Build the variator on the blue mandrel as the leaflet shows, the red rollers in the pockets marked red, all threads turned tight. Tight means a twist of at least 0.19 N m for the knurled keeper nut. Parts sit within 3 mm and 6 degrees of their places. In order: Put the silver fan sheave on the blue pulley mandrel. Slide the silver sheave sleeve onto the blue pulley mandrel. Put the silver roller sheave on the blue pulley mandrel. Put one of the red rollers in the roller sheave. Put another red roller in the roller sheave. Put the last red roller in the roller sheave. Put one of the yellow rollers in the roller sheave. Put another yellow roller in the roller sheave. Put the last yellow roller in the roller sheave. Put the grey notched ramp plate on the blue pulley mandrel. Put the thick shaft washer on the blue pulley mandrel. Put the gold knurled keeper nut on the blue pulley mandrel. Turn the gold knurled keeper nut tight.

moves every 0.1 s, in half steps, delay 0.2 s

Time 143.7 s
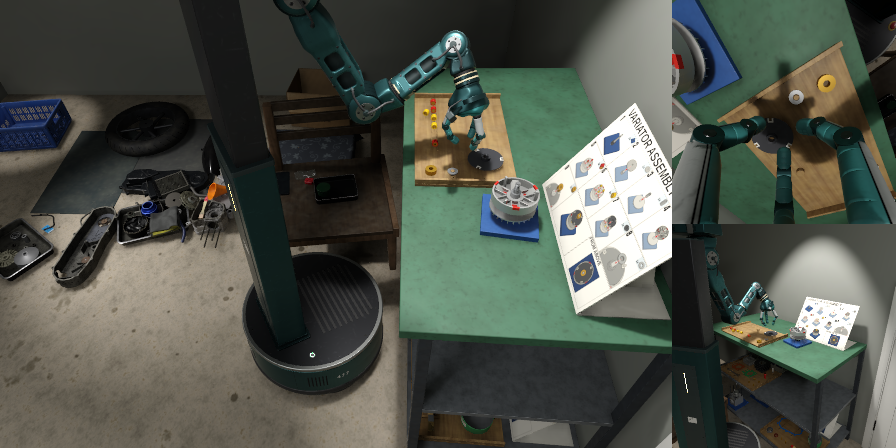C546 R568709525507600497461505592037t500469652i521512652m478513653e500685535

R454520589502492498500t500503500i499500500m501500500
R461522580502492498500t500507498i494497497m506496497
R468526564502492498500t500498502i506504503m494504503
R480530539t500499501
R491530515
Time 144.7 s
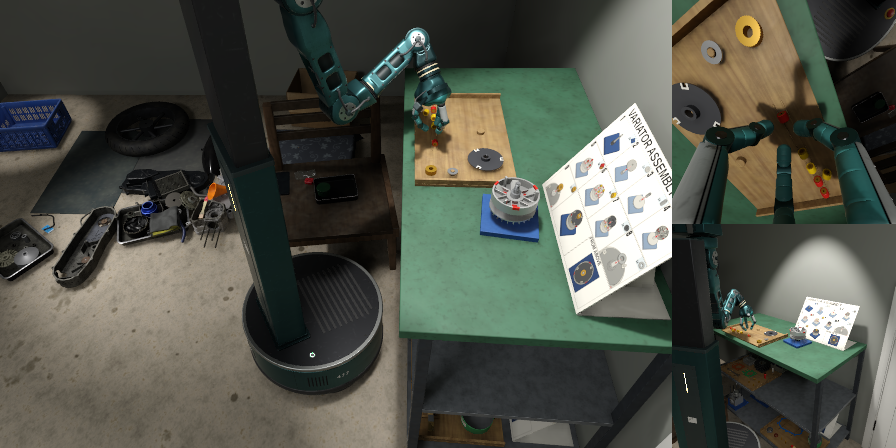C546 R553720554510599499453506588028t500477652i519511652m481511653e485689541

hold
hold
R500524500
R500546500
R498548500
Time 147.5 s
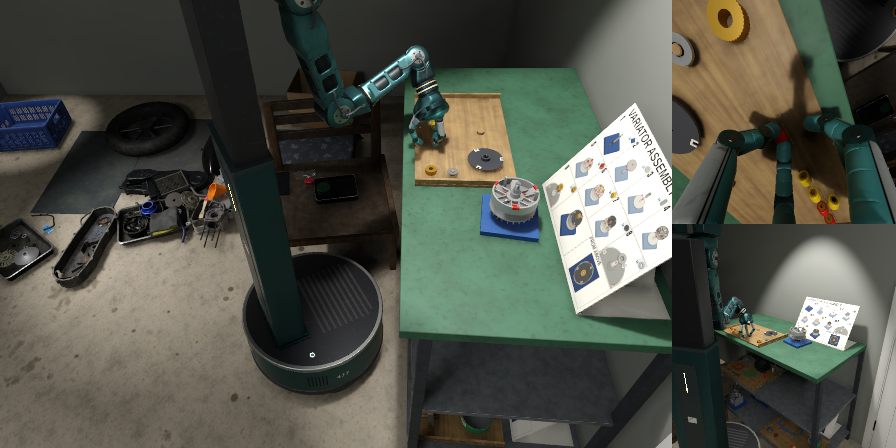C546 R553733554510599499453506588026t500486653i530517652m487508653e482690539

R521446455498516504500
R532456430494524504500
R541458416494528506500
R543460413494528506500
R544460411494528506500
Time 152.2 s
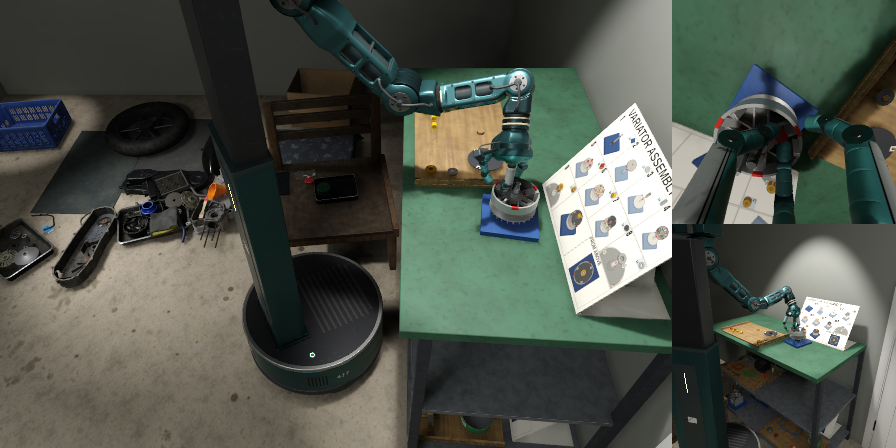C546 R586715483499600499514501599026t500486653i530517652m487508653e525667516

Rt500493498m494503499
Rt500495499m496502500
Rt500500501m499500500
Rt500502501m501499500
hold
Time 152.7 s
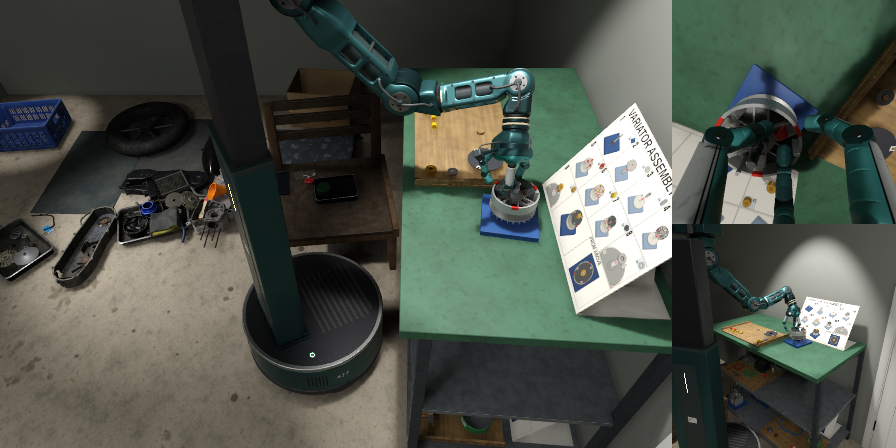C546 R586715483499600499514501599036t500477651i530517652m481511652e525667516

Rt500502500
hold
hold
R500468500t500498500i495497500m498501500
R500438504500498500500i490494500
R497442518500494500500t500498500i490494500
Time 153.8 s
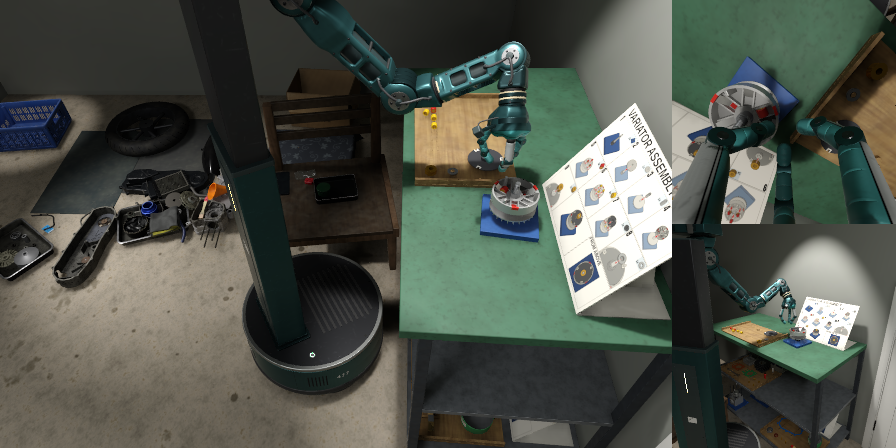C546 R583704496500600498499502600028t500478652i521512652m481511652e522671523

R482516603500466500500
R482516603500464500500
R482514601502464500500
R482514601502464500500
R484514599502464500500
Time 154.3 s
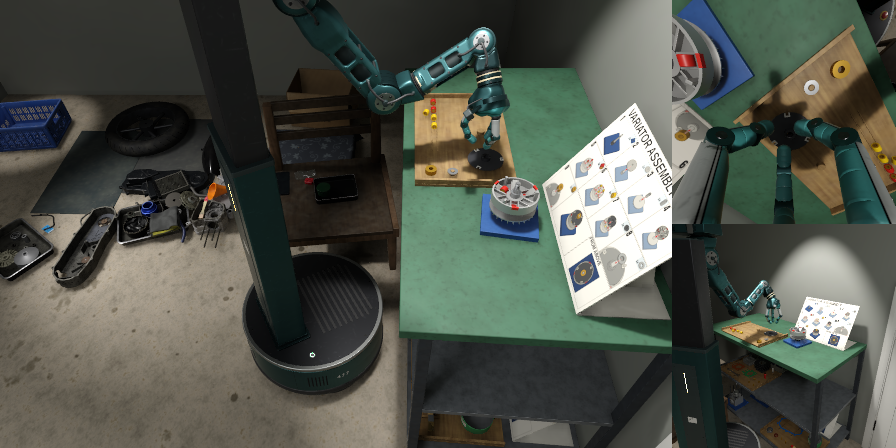C546 R578708525500600498466502594028t500478652i520511653m480511652e512678535

R484514597502464502500
R482514595502464502500
R482514597502462500500
R482514597502464500500
R484514597502464500500
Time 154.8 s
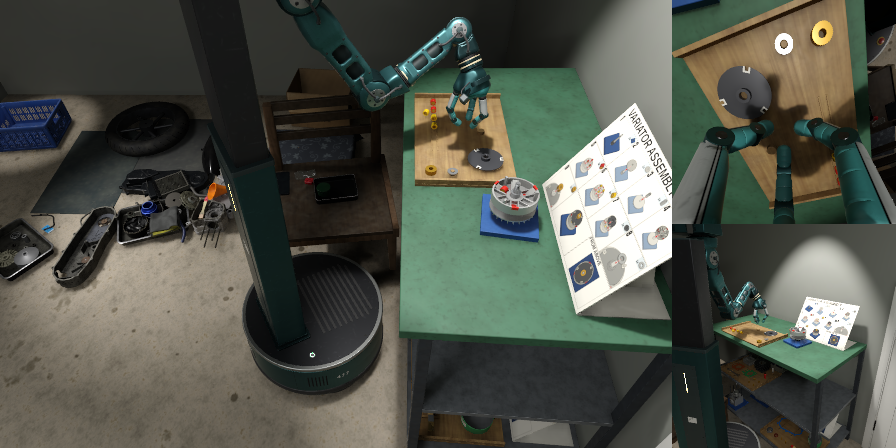C546 R573711549500600499438501579028t500478652i520511653m480511652e507681543

R484514597502464500500
R482514599502464500500
R482514601500464500500
R482516601500464500500
R482516601502464500500
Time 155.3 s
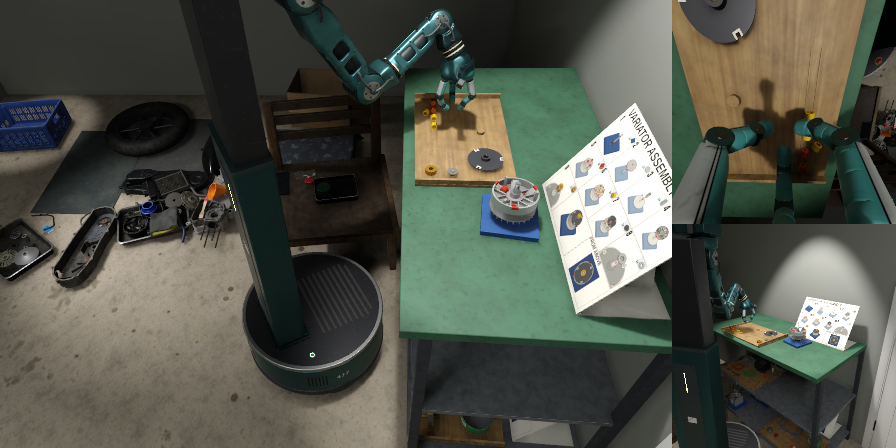C546 R568716579500600499413500550028t500478652i520511653m480511652e501681554

R484514599502466500500
R485512587502470500500
R487510573502476500500
R491506552502484500500
R494502532502490500500
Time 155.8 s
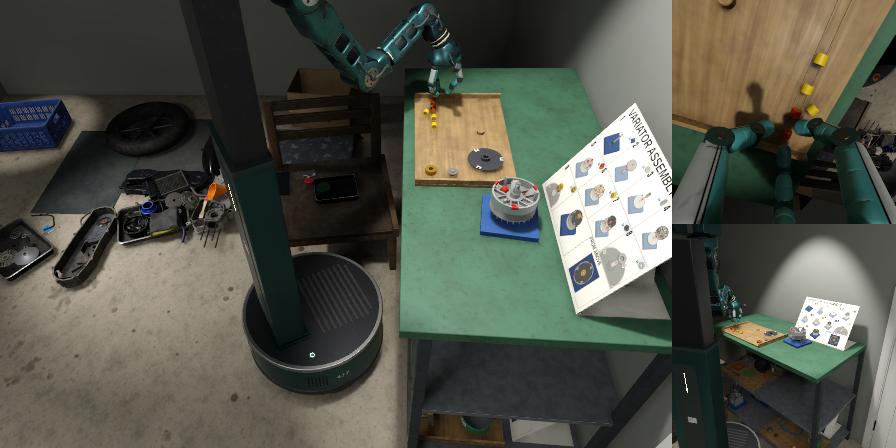C546 R564719603500600499403500524028t500478652i520511652m480511652e501678562

R497502514
hold
hold
hold
hold
hold
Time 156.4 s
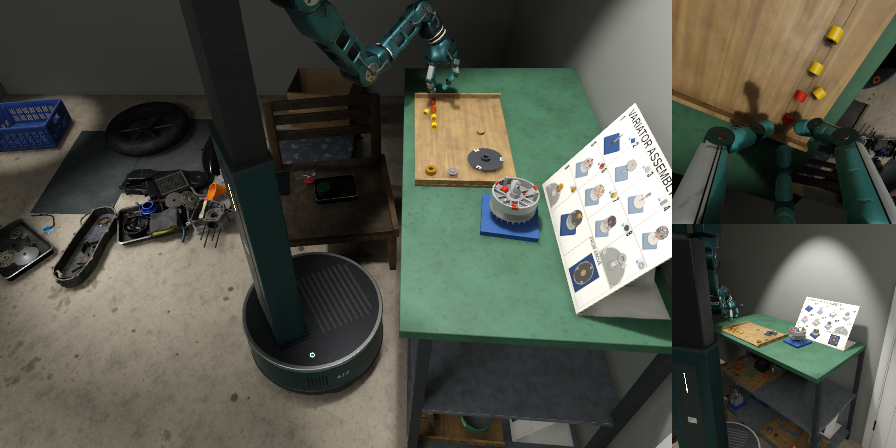C546 R563720609500600500402500518028t500478652i520511652m480511652e501677566

hold
R500522500500494500500
R498546502500488500500
R498550500500490500500
R500540500500494498500
R500530500
R498520500
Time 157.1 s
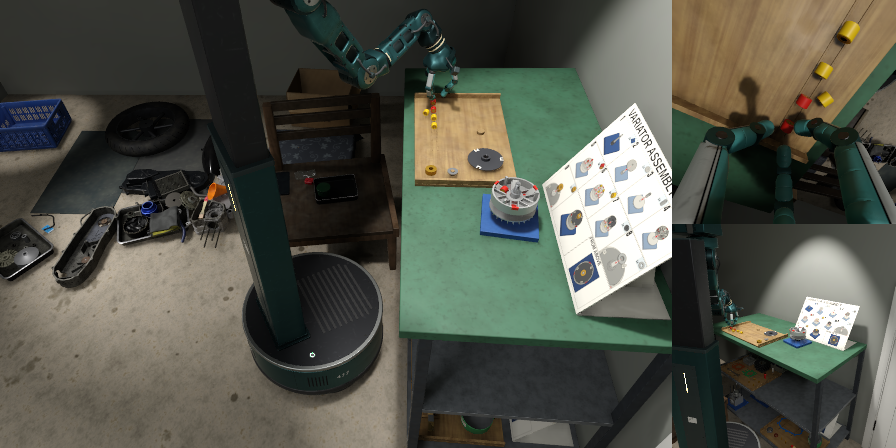C546 R562729609500600500401500511028t500478652i520511652m480511652e499678564

R498510500
hold
hold
Rt500488500i494496500m506496500
hold
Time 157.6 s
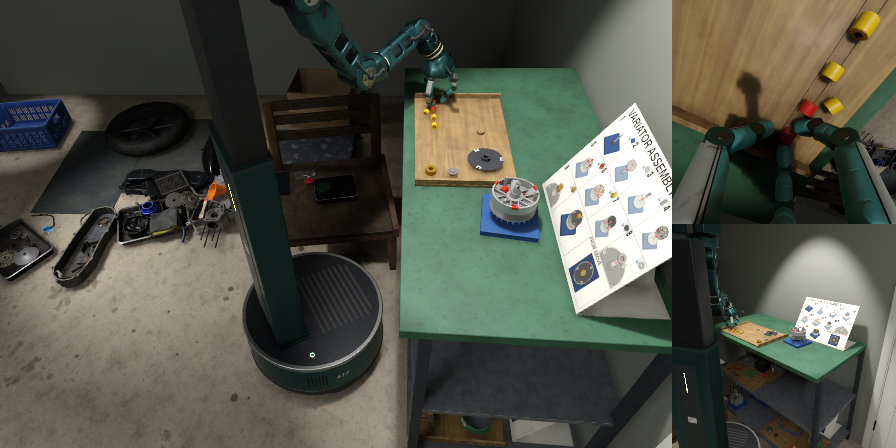C546 R562733609500600500401500511028t500478652i520511652m480511652e499678564

Rt500490500i493496500m506496500
Ri496498500m504498500
Ri497498500m504498500
Ri496498499m505497499
Ri494497498m507496498
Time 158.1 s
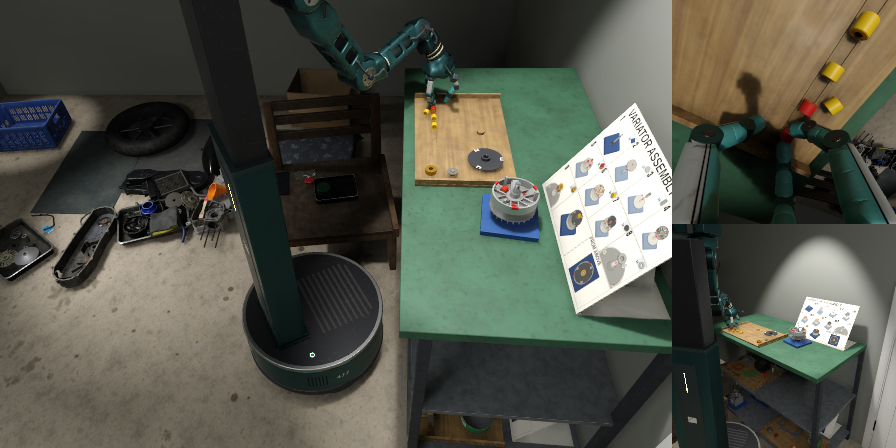C546 R562733609500600500401500511028t500465652i514508653m486508653e499678564

R502502500i493496496m508495496
Ri492495495m509495495
hold
hold
hold
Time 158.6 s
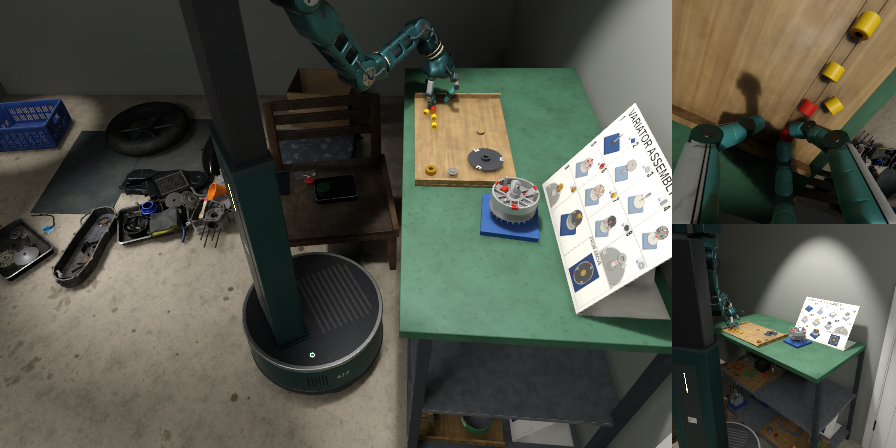C546 R562733609500600500401500511026t500465652i513508653m487507653e499678564

R500476492500502500500
R503454480502506500500
R509456454502514500500
R515468427502524500500
R516476411502530498500
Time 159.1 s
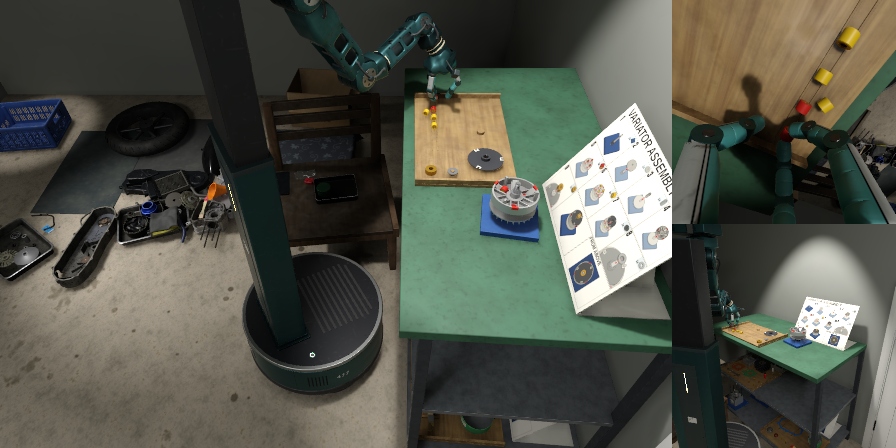C546 R563725604501600501401500516026t500465652i513508653m487507653e499679561

R516478403502532498500
R518478399502534498500
R518478401502536498500
R518480403502536498500
R518478403502536498500
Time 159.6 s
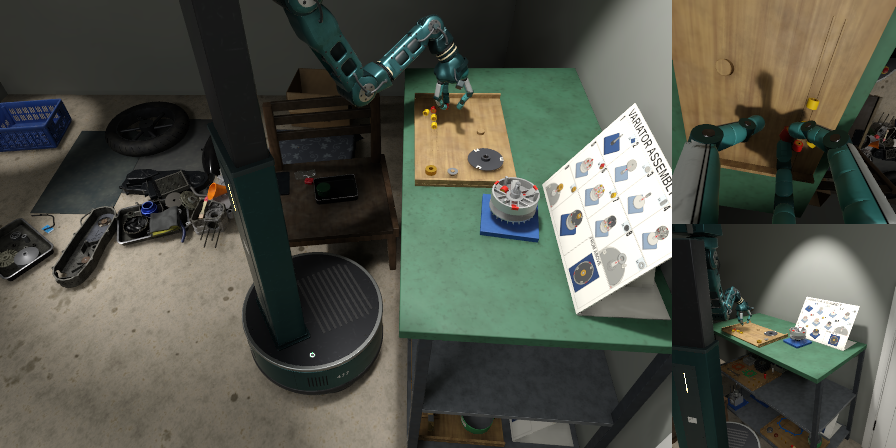C546 R568720580503600503410501543026t500465652i513508653m487507653e498683552

R518478403502536498500
R518478405502536498500
R518480407500536498500
R518478407500534498500
R516478407500534498500
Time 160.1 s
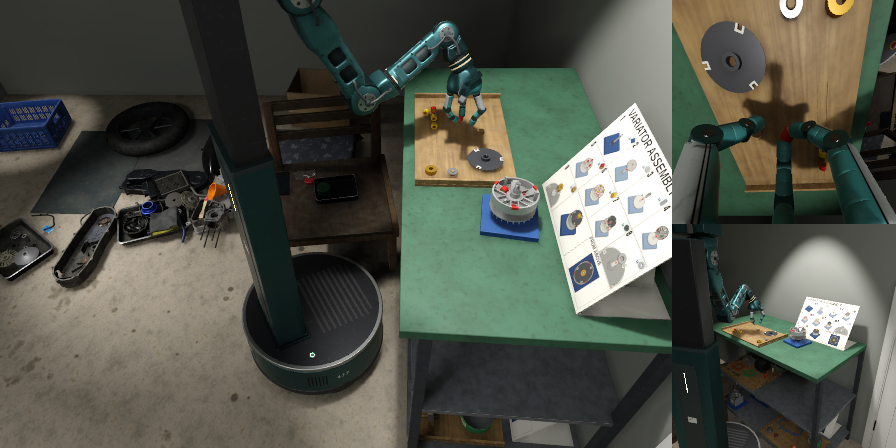C546 R573714553506600505430501571026t500465652i513508653m487507653e500684543

R516480407502536498500
R518478405502536496500
R518478403500536496500
R518478403500536496500
R518478403500534496500
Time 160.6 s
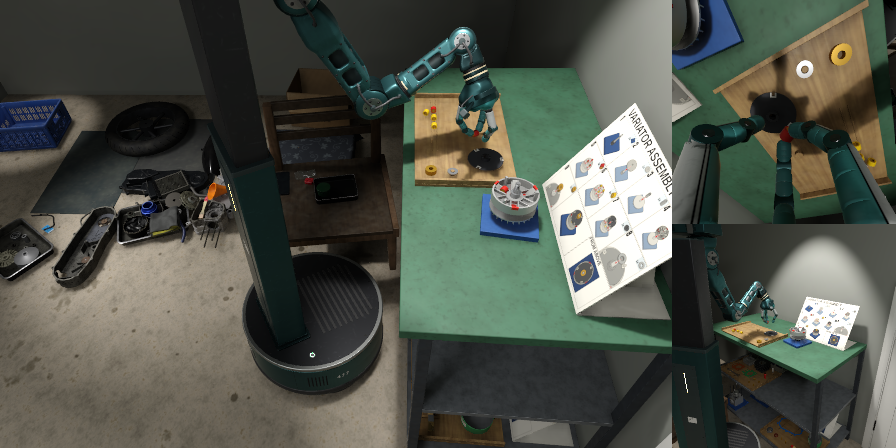C546 R578707525511599504461501592026t500465652i513508653m487507653e507682534

R518478401500534498500
R518476399500534498500
R518476401498534496500
R518478401498532496500
R518476401500532496500
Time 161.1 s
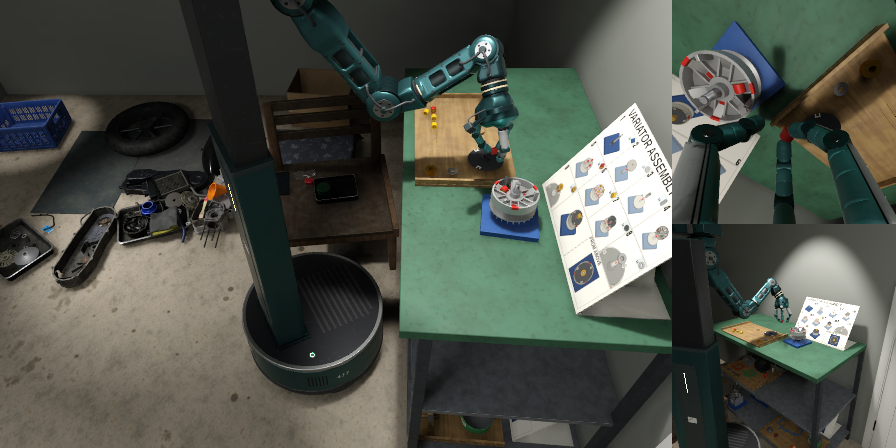C546 R584701497515599501493500600026t500465652i513508653m487507653e516675523

R516476403500530496500
R515482413498526496500
R513492427498522496500
R509514448498516498500
R506538470500508498500
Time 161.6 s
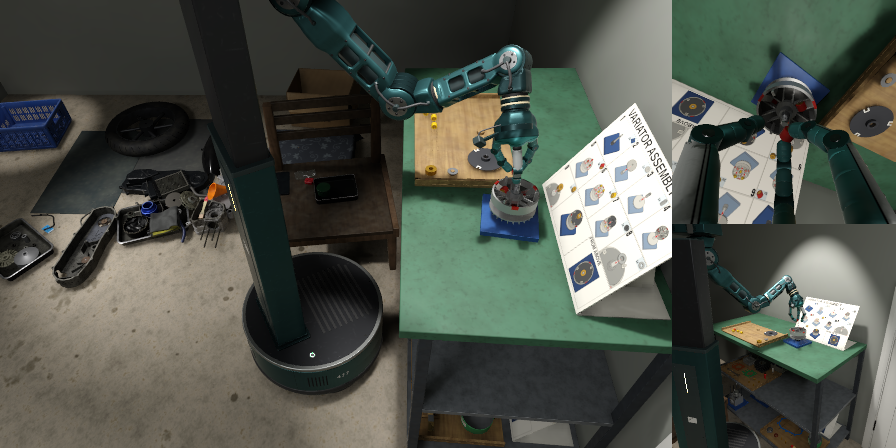C546 R588696472518598497519500598026t500465652i513508653m487507653e524666511

R503556488500504498500
R500562498
R500552502498500500500
R500534502
R500514500
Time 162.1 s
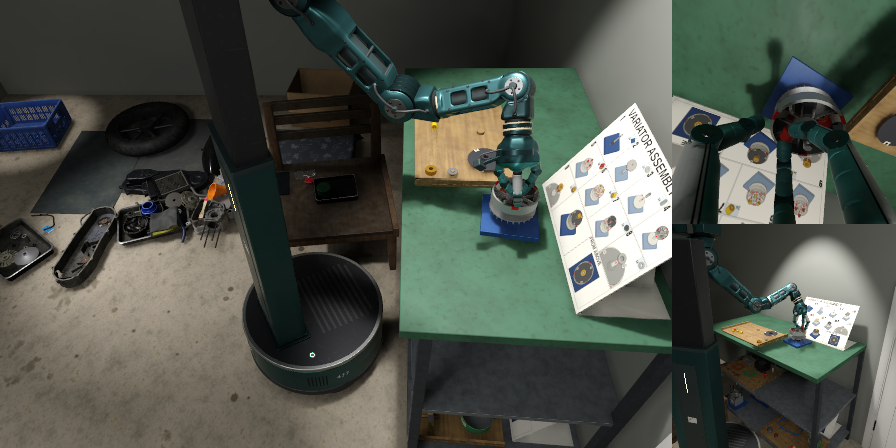C546 R589709468518598496523499597026t500465652i513508653m487507653e523667509

R500504500
hold
hold
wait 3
R498504500500504500500
R498508500500506500500
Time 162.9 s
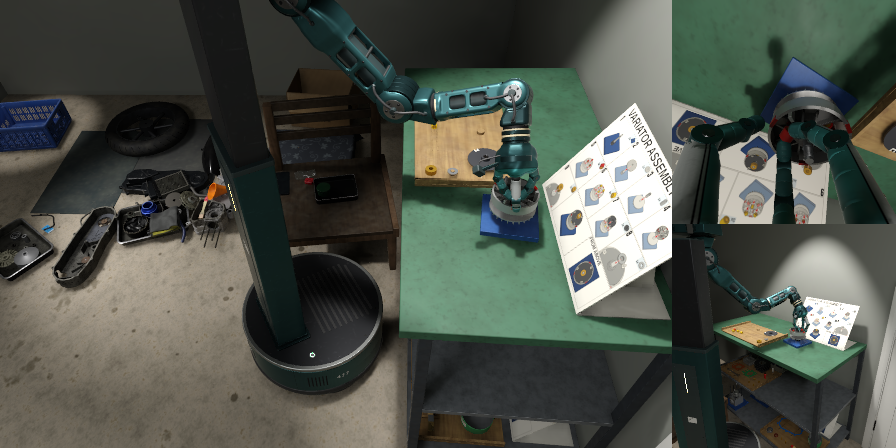C546 R589712468518598496523500597026t500465652i513508653m487507653e522668510

R498508502500504500500
R500506502
R500506500
hold
R498500500
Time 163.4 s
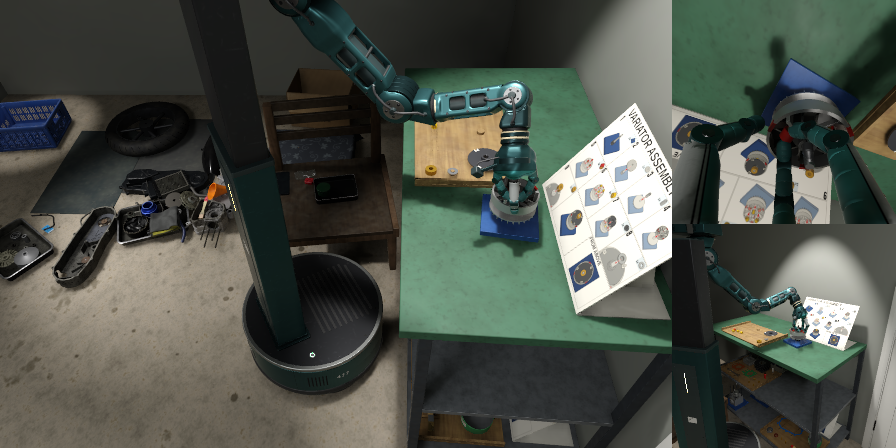C546 R589714468518598495526500597026t500465652i513508653m487507653e522668510

R496500502
R498502500500500502500
R500502500502500504500
R504502500503500512500
R506502498505500518500
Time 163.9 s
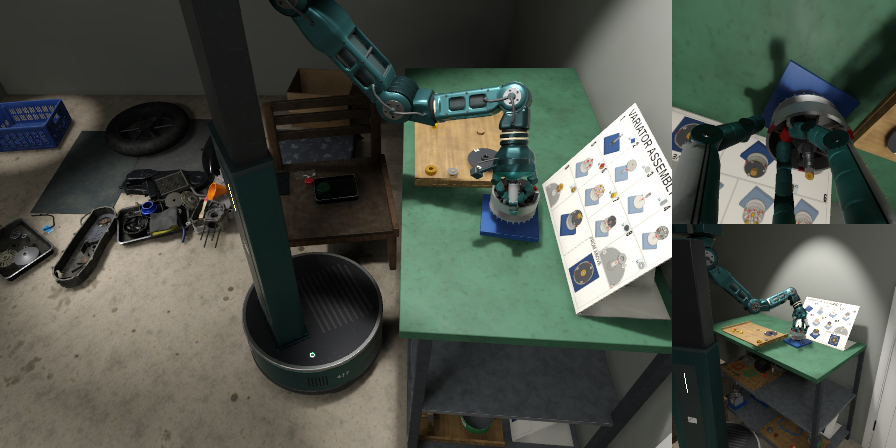C546 R589714468517598495526500597026t500465652i513508653m487507653e522668510

R508500496507500520500
R508502498507500520500
R504500500503500512500
R502498500500500504500
hold
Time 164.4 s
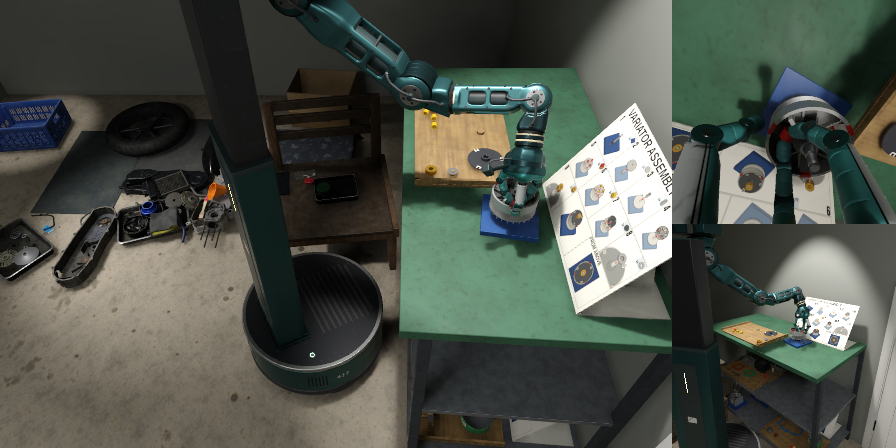C546 R590715468501600500526500597026t500465652i513508653m487507653e531658507

hold
Ri504503500m496503500
Ri506504500m494504500
Ri506503499m494503499
hold
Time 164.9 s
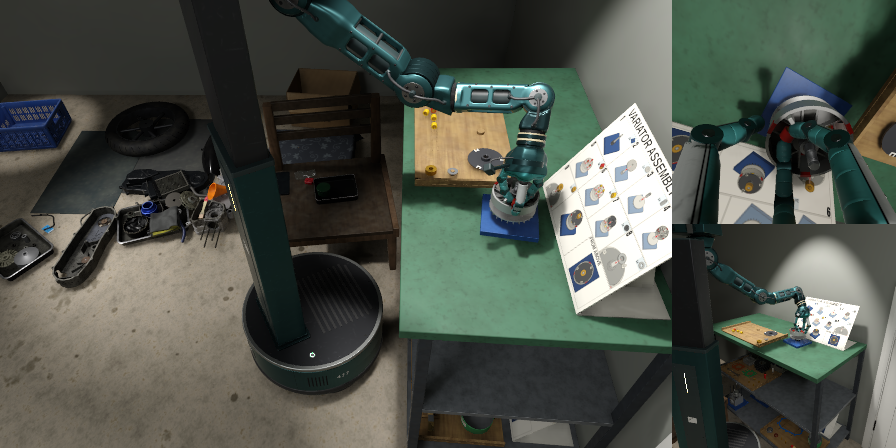C546 R590715468500600500526500597029t500465652i515509653m486508653e532656507

Ri501500500m499500500
Ri499499501m501499501
hold
Ri498499500m501499500
hold
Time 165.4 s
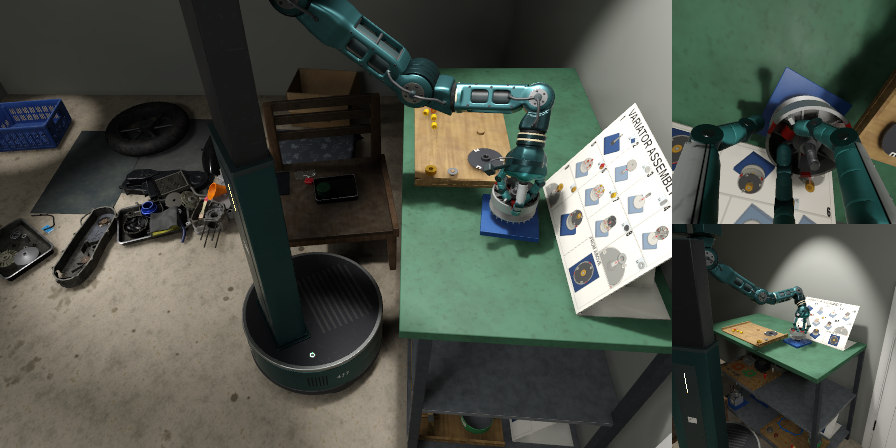C546 R590715468500600500526500597034t500465652i518511653m482510653e532656507

hold
R498466500t500506500i501501500m498501500
R498434502t500511500
R498430508500498500500t500512500
R497444520500494500500t500502499i496498498m504498498
R491468542500486502500t500501500i501500500m499500500
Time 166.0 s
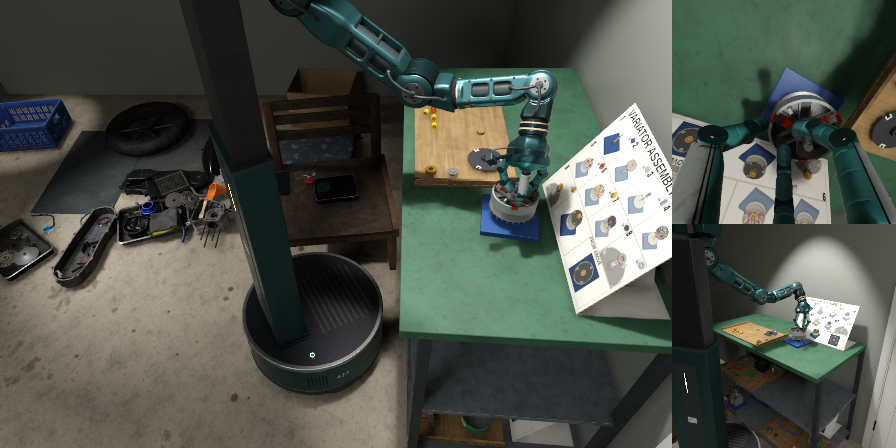C546 R590704468500600500526500597029t500475653i518511653m481511653e532656507

R486492565500480502500t500502500
R483508585500474500500i502501501m498501501
R480516599502468500500
R478518601502466500500
R478518601500466502500
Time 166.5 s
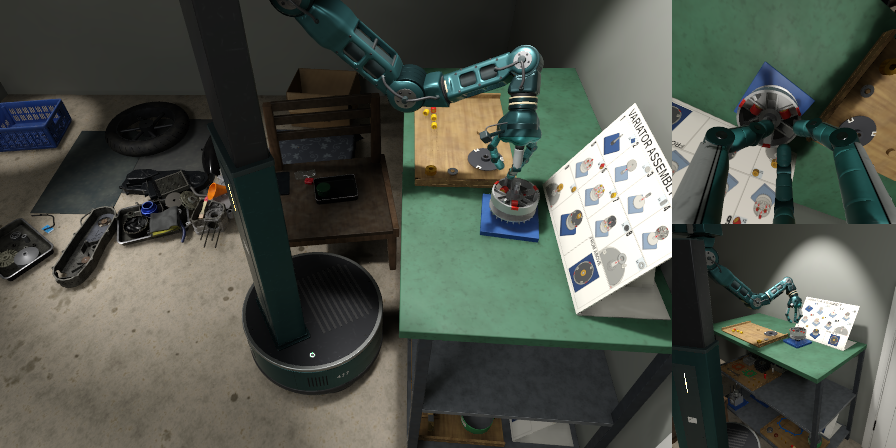C546 R586701484500600499508501600027t500478652i519511652m481511653e528664515

R480518597500464502500
R480516595502464500500
R480516595502464500500
R480516593500464500500
R480516591500464500500
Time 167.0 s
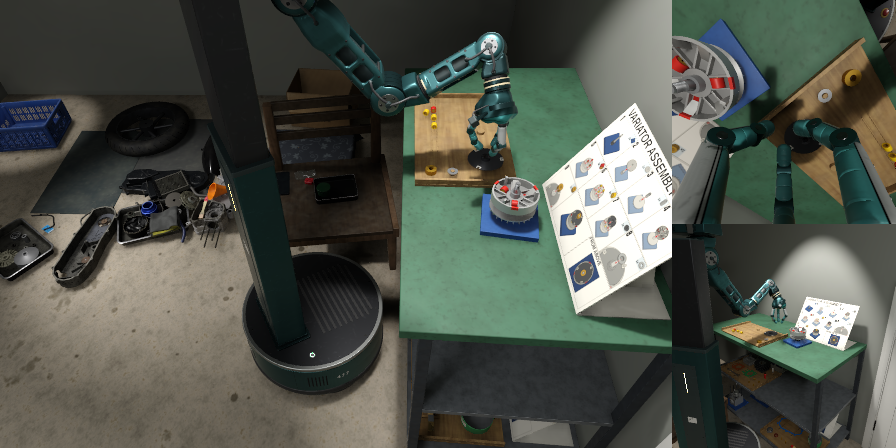C546 R580706514500600500471501596027t500478652i519511653m481511653e515677531

R481516589502466500500
R483516587502466502500
R483514587502464502500
R483514587502464500500
R481516585502464498500
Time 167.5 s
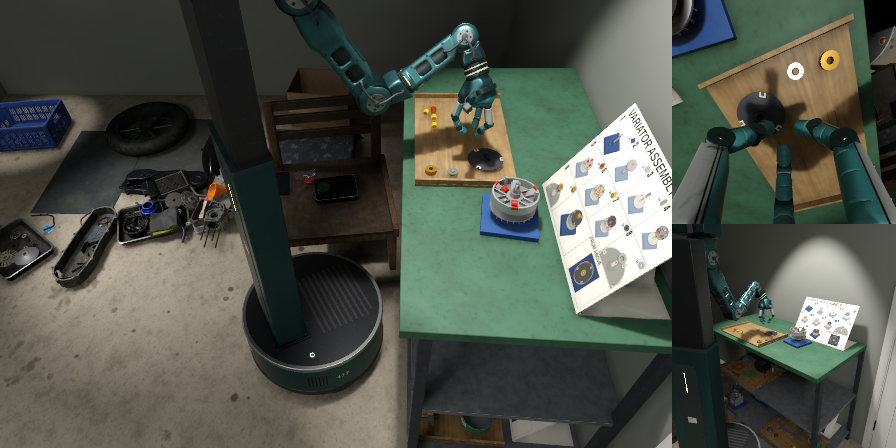C546 R574710539500600500441500580027t500478652i519511653m481511653e506682540

R481516585500464500500
R483514585500466500500
R483514585502466500500
R481516585502464500500
R481514587502464500500
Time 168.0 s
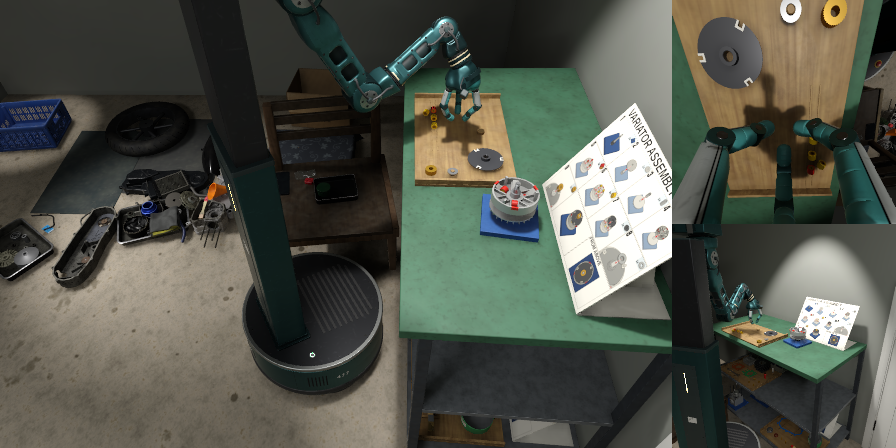C546 R569714563500600500417500556027t500478652i519511653m481511653e500683547

R481514587500466500500
R482514589500466500500
R483514587502466500500
R485512577502470500500
R486510563502474500500
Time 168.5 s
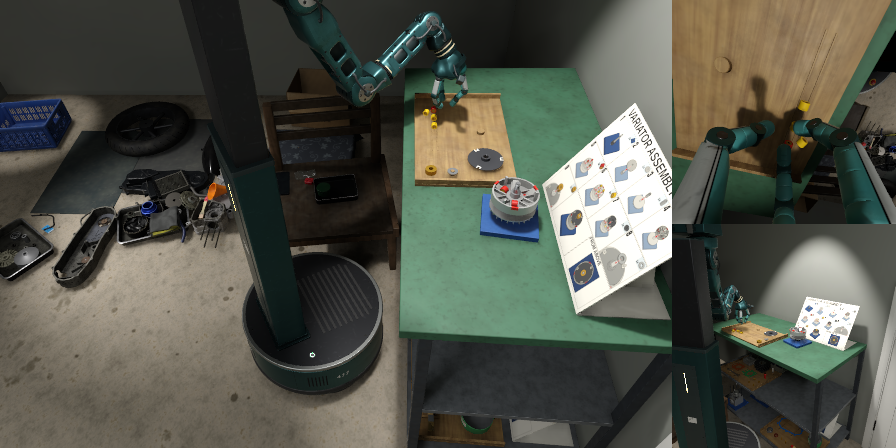C546 R564718585500600499404500528027t500478652i519511653m481511653e498683552

R489508543502482500500
R494504526502490500500
R497502514
R500500504500498500500
hold
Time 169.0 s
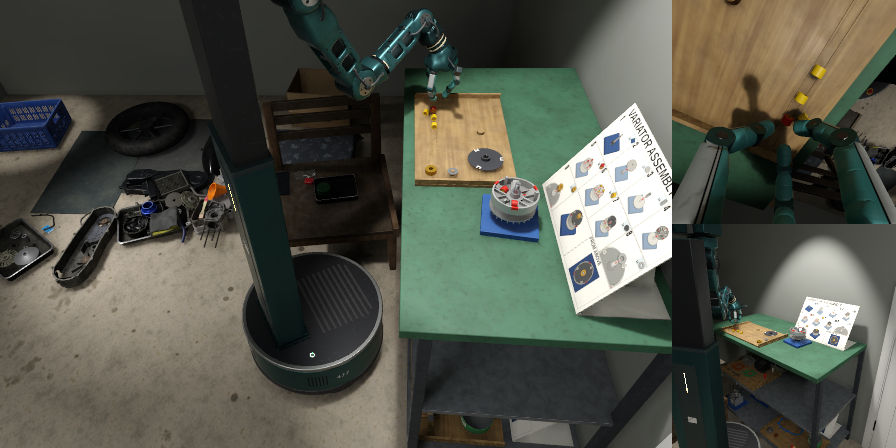C546 R561720598500600500401500511027t500478652i519511653m481511653e497682557

hold
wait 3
R500524500
R500546500
R500548500
R500540500
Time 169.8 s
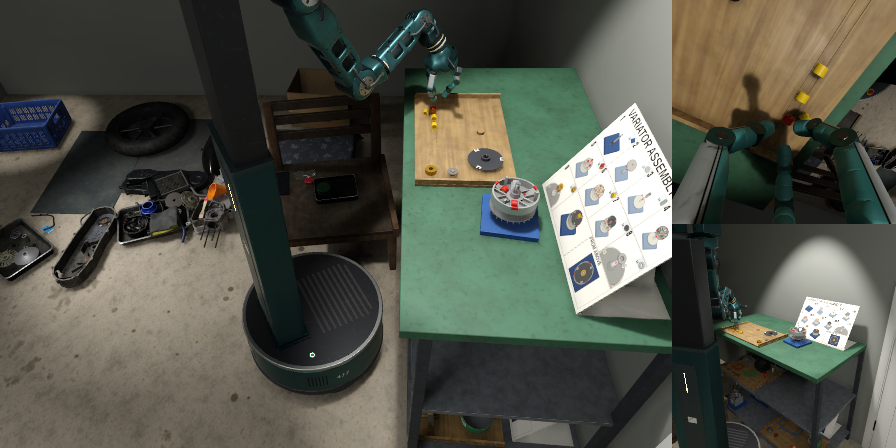C546 R561724598500600500401500510027t500478652i519511653m481511653e496682557

R500532500
R500522500
R500510500
hold
hold
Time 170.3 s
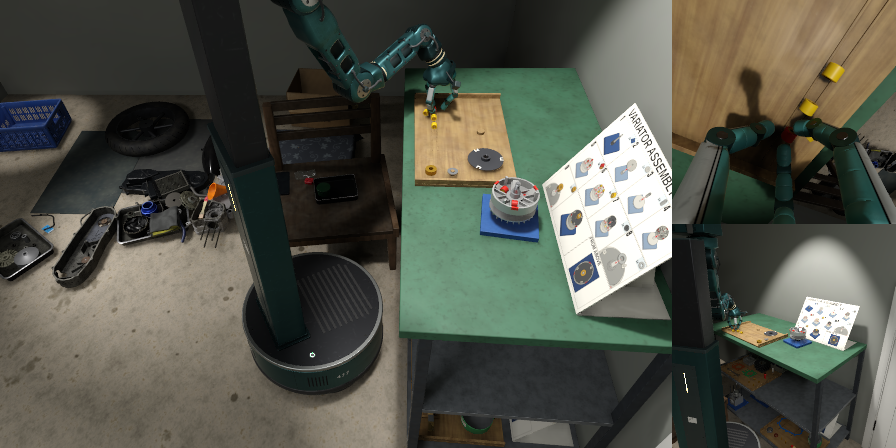C546 R561733598500600500401500510027t500478652i519511653m481511653e495683556

Ri496498500m504498500
hold
hold
Ri496498500m504497500
hold
hold
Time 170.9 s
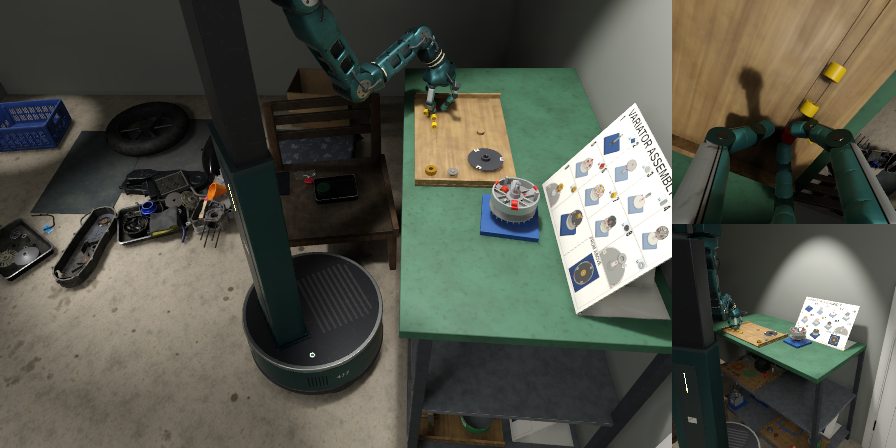C546 R561733598500600500401500510021t500478652i515509653m485509653e495683556

Ri496498499m504498499
Ri494497498m506497498
Ri493496498m507496497
Ri493496497m508496496
Ri493496496
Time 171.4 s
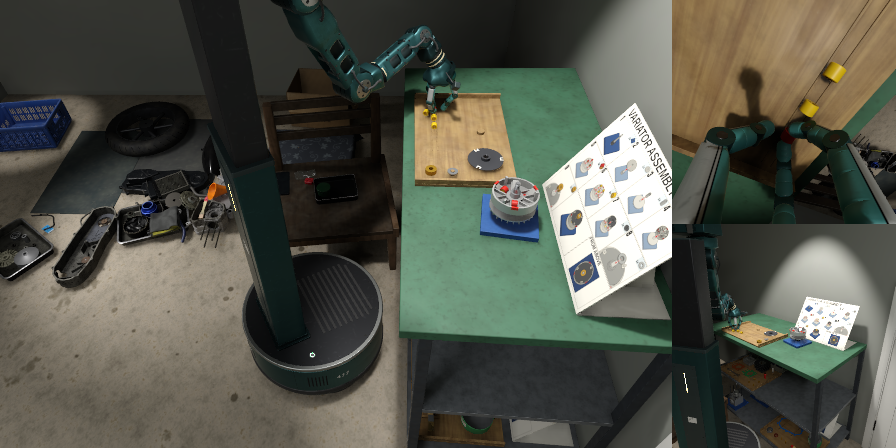C546 R561733598500600500401500510018t500478652i513508653m487508653e495683556

hold
R500500500500502500500
R502490500500506500500
R504480500500512500500
R506484500500522500500
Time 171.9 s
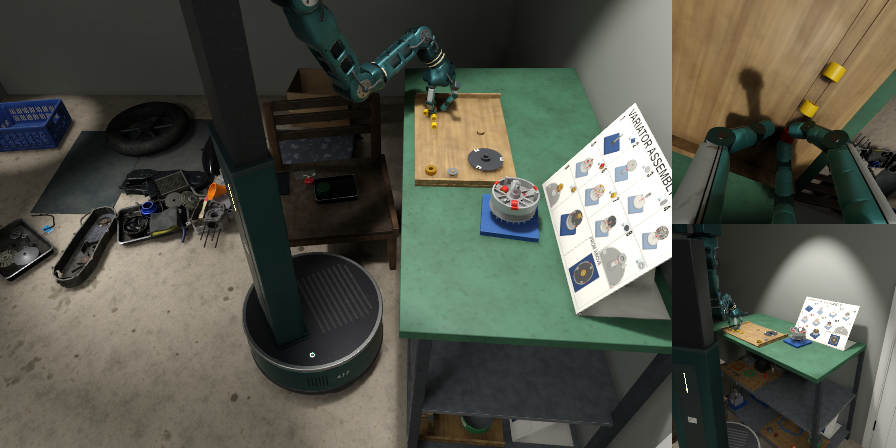C546 R561733598500600500401500511018t500478652i513508653m487508653e495683556

R506494498500530500500
R508498498500532500500
R508498500500534500500
R508500500500536500500
R508500500498536500500
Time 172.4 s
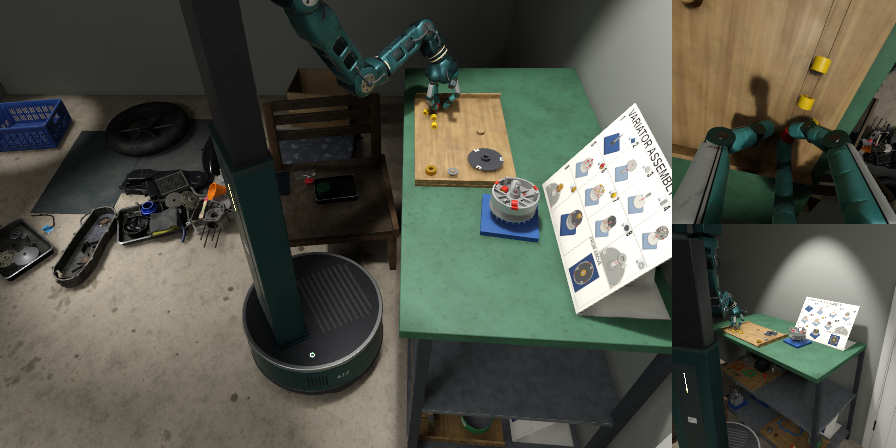C546 R563730598500600500406500535018t500478652i513508653m487507653e498681559

R510500501498536500500
R510498501500536500500
R510498499500538500500
R508500498500536500500
R508500498500534500500
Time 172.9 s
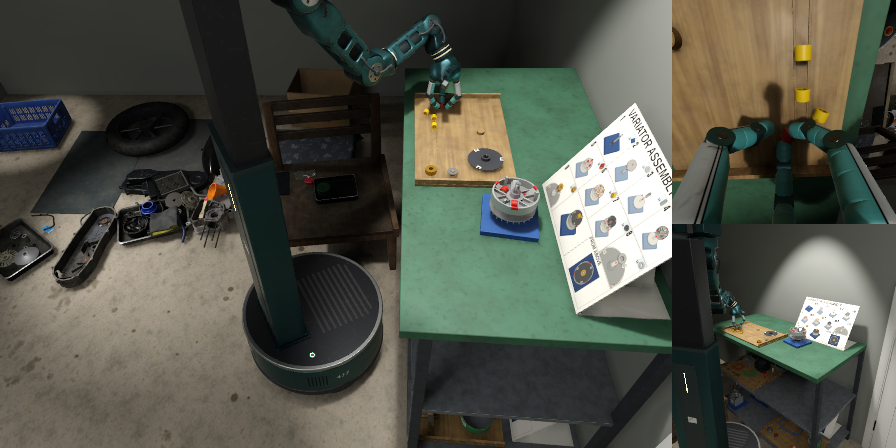C546 R566730598500600500427500568018t500478652i513508653m487507653e504675565

R508500500500534500500
R508500500500532500500
R508502498500530500500
R506504498500524502500
R504506500500518502500
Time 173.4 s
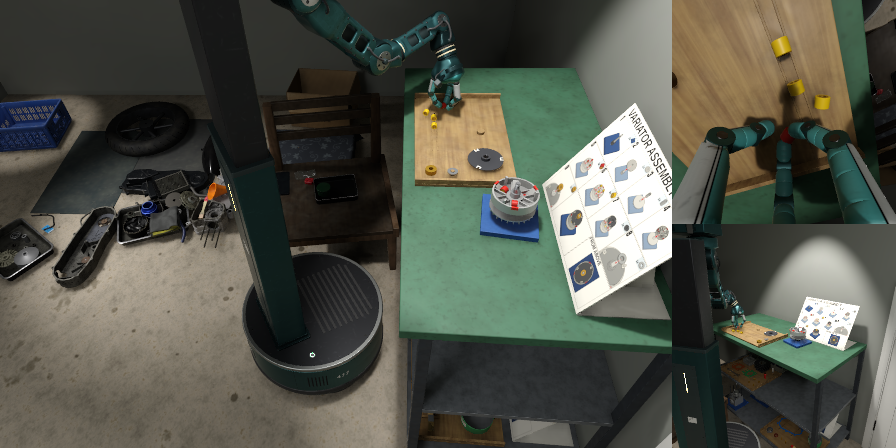C546 R568730598500600500452500588018t500478652i513508653m487507653e510669569

R502512500
R500514500500502500500
hold
R500502500
hold
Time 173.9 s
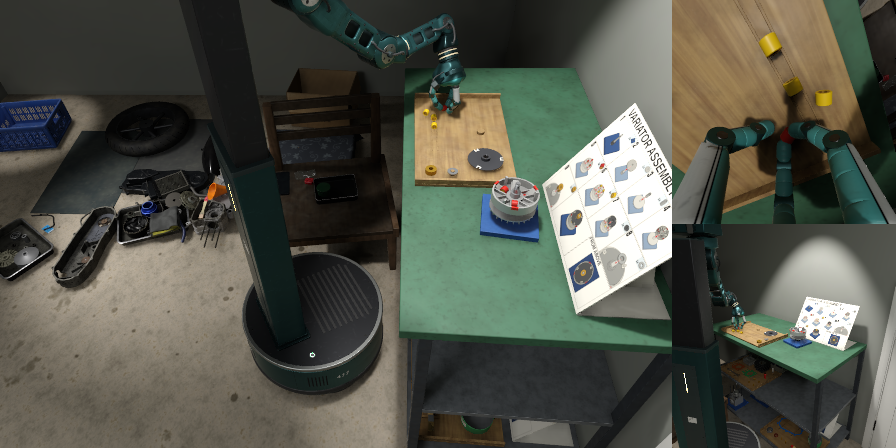C546 R569733598500600500459500591018t500478652i513508653m487507653e512666571

R500500500
Ri499500500m501500500
hold
Rt500499500i501500500m499500500
Rt500498500
Rt500497500i501501499m499501499
Rt500497500i502501499m498501499
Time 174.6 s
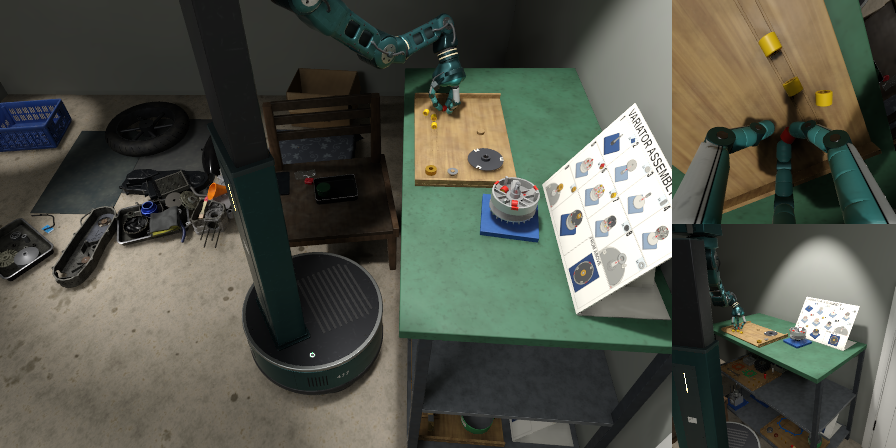C546 R569733598500600500459500591020t500478652i514508654m486508654e512666571

Rt500499500
Rt500502500
R500492500500498500500t500503500i504502500m496503500
R500470502500492500500
R500456502500484500500
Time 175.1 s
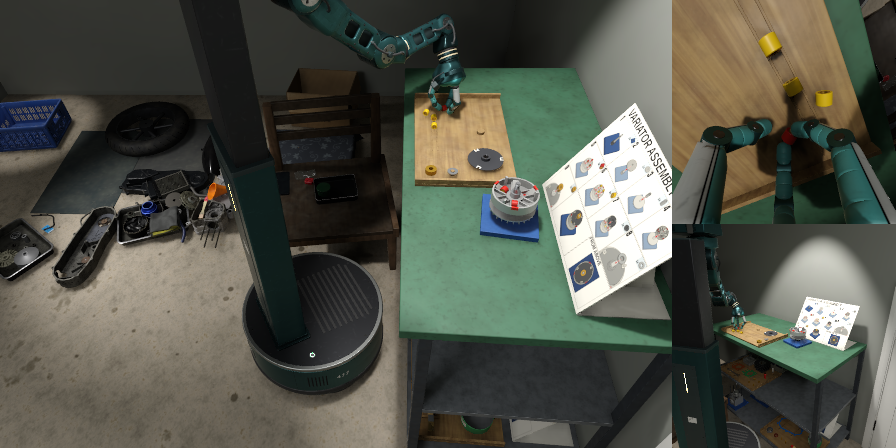C546 R569733598500600500459500591024t500476652i516509652m484509653e512667570

R498464504500472500500
R498478504500466500500
R498486504500464500500
R498490504500462500500
R498492504500462500500
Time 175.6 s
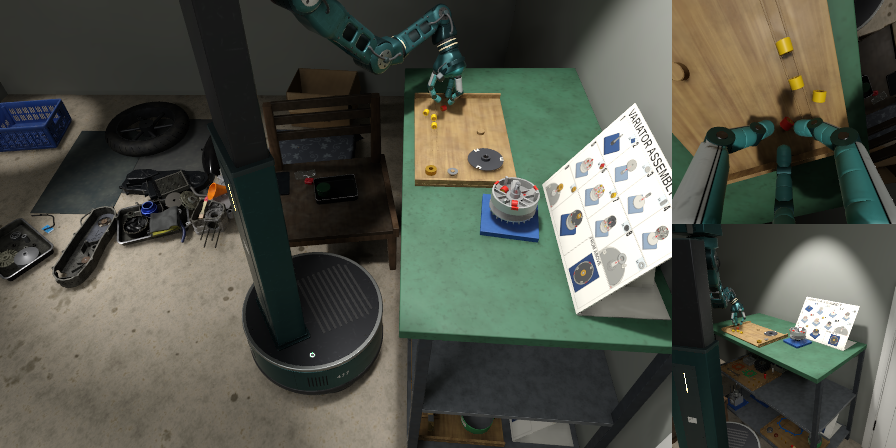C546 R568724599500600500439500580028t500478652i520511653m480511653e508671568

R498492504500464498500
R498494504500464498500
R498494506500464500500
R498494506500464500500
R498494504500462500500
